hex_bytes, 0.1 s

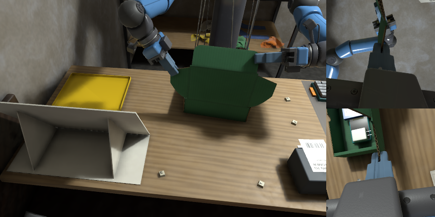R 33 493 682, 57 82 -11, -22 3 -97, 2. L 286 423 647, -98 15 13, -19 -50 -85, 2. Base. Camera 683, 0 70 71, 100 0 0

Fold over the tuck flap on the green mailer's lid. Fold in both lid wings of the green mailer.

800800800800800800FEB8057AF80D7B38089BAFFF800800800
